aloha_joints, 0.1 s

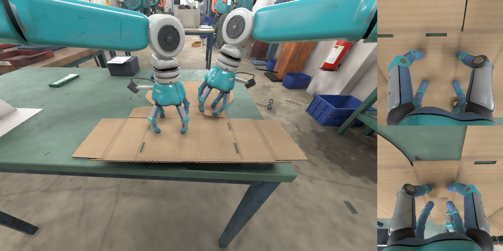R joints 67 23 -68 60 82 -69 -88, 543 -64 27, 1 27 -96, -69 70 19, 42, tips 0 -28 123, 27 0 123, 0 28 123, -28 0 123. L joints 69 19 -74 71 72 -80 -72, 480 49 15, 0 0 -100, 73 68 0, 82, tips 0 48 124, 47 0 123, 0 -47 123, -48 0 123. Torso joints 486. Base. Head 0 40. Camera 160 0 269, 77 0 -64, 0 -100 0
[1.203, 0.332, -1.299, 1.238, 1.254, -1.403, -1.258, 0.65, 0.000, 0.048, 0.124, 0.047, 0.000, 0.123, 0.000, -0.047, 0.123, -0.048, 0.000, 0.123, 1.178, 0.397, -1.187, 1.044, 1.439, -1.210, -1.531, 0.34, 0.000, -0.028, 0.123, 0.027, 0.000, 0.123, 0.000, 0.028, 0.123, -0.028, 0.000, 0.123, 0.486, 0.000, 0.000, 0.000, -0.001, 0.697]

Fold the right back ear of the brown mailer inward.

[1.184, 0.331, -1.317, 1.240, 1.233, -1.383, -1.250, 0.66, 0.000, 0.048, 0.124, 0.050, 0.000, 0.124, 0.000, -0.049, 0.124, -0.043, 0.000, 0.123, 1.177, 0.437, -1.166, 1.083, 1.455, -1.222, -1.536, 0.34, 0.000, -0.029, 0.123, 0.028, 0.000, 0.123, 0.000, 0.028, 0.123, -0.028, 0.000, 0.123, 0.485, 0.000, 0.000, 0.000, -0.001, 0.697]
